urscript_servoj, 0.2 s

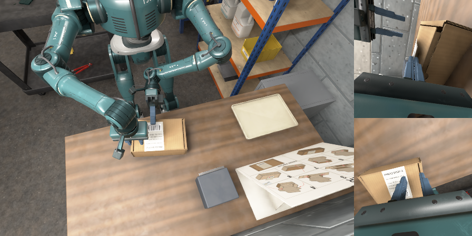R joints 93 16 -86 58 -90 95 -125, 586 -105 984, 0 1 -100, -22 -98 -1, 32. L joints 82 15 -115 112 -10 -87 22, 508 -27 946, 96 -21 -17, -16 4 -99, 0. Torso joints 373. Base. Camera 841 -37 1623, -43 14 -89, 27 96 2
servoj([1.6192, 0.2738, -1.5009, 1.0166, -1.5706, 1.6619, -2.1749]) # right
rq_move(181) # right
servoj([1.4330, 0.2586, -2.0135, 1.9597, -0.1662, -1.5167, 0.3754]) # left
rq_move(255) # left
set_torso([0.373])
set_base([0.000, 0.000, 0.0000])

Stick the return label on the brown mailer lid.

servoj([1.5953, 0.1347, -1.5143, 0.8758, -1.5868, 1.6286, -2.1793]) # right
servoj([1.4394, 0.2554, -2.0182, 1.9601, -0.1610, -1.5176, 0.3797]) # left
